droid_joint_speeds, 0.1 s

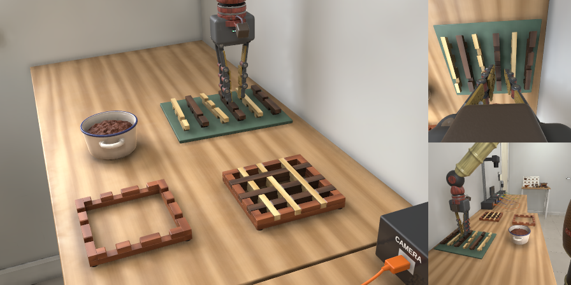R joints 3 53 21 58 0 48 -76, 778 -34 63, -1 0 -100, 96 -29 -1, 23. Torso joints 362. Base. Camera 146 -952 524, 46 75 -47, 84 -55 -5

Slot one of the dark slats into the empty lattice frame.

[0.00, 0.03, 0.00, -0.02, 0.00, -0.01, 0.00, 0.82, 0.000, 0.000, 0.000, 0.00]
